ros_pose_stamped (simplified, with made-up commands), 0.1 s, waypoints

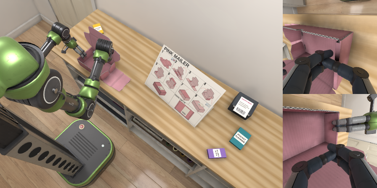R 499 89 130, 6 78 -62, -13 62 77, 0, tips 0 3 137, 12 3 147, -12 4 147. L 461 196 71, 17 -55 -82, 6 83 -55, 0, tips 0 -5 133, 12 -2 145, -12 0 146. Base. Camera 57 -640 1117, 36 30 -88, 64 -77 0
right_pose: {position: {x: 0.4986, y: 0.0888, z: 0.1299}, orientation: {x: -0.045, y: 0.899, z: 0.432, w: 0.056}}
right_gripper: {position: 0.0000}
right_thumb: {thumb_x: 0.0000, thumb_y: 0.0029, thumb_z: 0.1370}
right_index: {index_x: 0.0115, index_y: 0.0034, index_z: 0.1471}
right_middle: {middle_x: -0.0115, middle_y: 0.0039, middle_z: 0.1466}
left_pose: {position: {x: 0.4610, y: 0.1964, z: 0.0715}, orientation: {x: 0.007, y: 0.954, z: -0.287, w: 0.090}}
left_gripper: {position: 0.0000}
left_thumb: {thumb_x: 0.0000, thumb_y: -0.0054, thumb_z: 0.1326}
left_index: {index_x: 0.0115, index_y: -0.0019, index_z: 0.1451}
left_middle: {middle_x: -0.0115, middle_y: -0.0005, middle_z: 0.1456}
base: {forward: 0.0000, left: 0.0000, turn_left: 0.000}

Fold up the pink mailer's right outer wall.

right_pose: {position: {x: 0.4923, y: -0.0031, z: 0.1297}, orientation: {x: -0.044, y: 0.903, z: 0.424, w: 0.056}}
right_thumb: {thumb_x: 0.0000, thumb_y: -0.0063, thumb_z: 0.1420}
right_index: {index_x: 0.0115, index_y: 0.0058, index_z: 0.1478}
right_middle: {middle_x: -0.0115, middle_y: 0.0047, middle_z: 0.1461}
left_pose: {position: {x: 0.4610, y: 0.1962, z: 0.0800}, orientation: {x: 0.008, y: 0.949, z: -0.303, w: 0.087}}
left_gripper: {position: 0.0024}
left_thumb: {thumb_x: 0.0000, thumb_y: 0.0132, thumb_z: 0.1413}
left_index: {index_x: 0.0115, index_y: -0.0080, index_z: 0.1485}
left_middle: {middle_x: -0.0115, middle_y: -0.0086, middle_z: 0.1494}
base: {forward: 0.0000, left: 0.0002, turn_left: 0.000}
